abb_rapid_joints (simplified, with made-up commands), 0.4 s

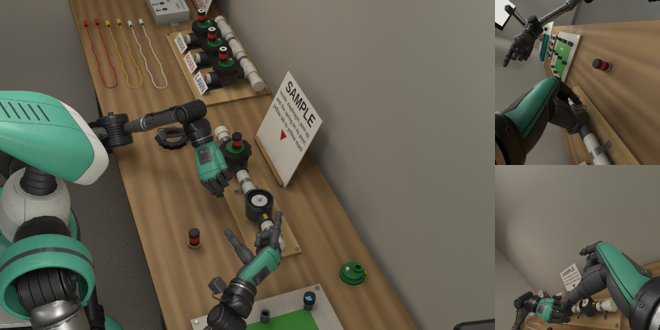R joints 26 35 14 118 -72 45 -150, 533 -197 264, 9 99 7, 94 -10 33, 71, tips 15 -12 123, 15 105 124, 6 43 75, -10 40 66, -21 39 60. L joints 67 37 -33 112 82 -85 -55, 527 69 104, 42 -9 -90, 21 98 0, 7, tips 15 -29 124, 16 -56 125, 7 -44 65, -10 -41 57, -22 -41 52. Torso joints 131. Base. Camera 230 -1069 1317, 22 69 -69, 96 -28 3
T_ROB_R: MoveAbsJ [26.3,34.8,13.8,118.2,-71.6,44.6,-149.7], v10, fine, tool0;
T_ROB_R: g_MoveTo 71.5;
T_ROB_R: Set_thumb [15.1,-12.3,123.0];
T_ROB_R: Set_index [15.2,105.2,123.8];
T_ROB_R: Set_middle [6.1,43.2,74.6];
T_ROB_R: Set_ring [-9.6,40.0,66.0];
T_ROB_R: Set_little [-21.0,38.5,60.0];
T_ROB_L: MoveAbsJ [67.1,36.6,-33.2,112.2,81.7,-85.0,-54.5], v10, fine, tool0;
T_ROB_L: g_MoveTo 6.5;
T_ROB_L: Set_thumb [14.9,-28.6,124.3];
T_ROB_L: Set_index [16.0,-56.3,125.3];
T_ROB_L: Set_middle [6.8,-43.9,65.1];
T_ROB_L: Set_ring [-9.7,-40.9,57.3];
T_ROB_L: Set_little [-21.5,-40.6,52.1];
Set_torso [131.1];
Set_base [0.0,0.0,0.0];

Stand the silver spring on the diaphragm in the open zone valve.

T_ROB_R: g_MoveTo 71.3;
T_ROB_R: Set_thumb [14.9,-12.0,123.1];
T_ROB_R: Set_index [15.9,105.6,124.2];
T_ROB_R: Set_middle [6.3,43.7,75.0];
T_ROB_R: Set_ring [-9.5,40.1,66.4];
T_ROB_R: Set_little [-20.7,38.5,59.9];
T_ROB_L: MoveAbsJ [77.4,25.6,-38.0,90.1,78.6,-84.6,-63.3], v300, fine, tool0;
T_ROB_L: g_MoveTo 0.0;
T_ROB_L: Set_thumb [16.1,-40.9,121.3];
T_ROB_L: Set_index [17.7,-45.4,121.4];
T_ROB_L: Set_middle [6.8,-44.8,63.1];
T_ROB_L: Set_ring [-9.8,-41.2,56.7];
T_ROB_L: Set_little [-21.2,-40.7,51.9];
Set_base [0.0,-0.1,0.0];
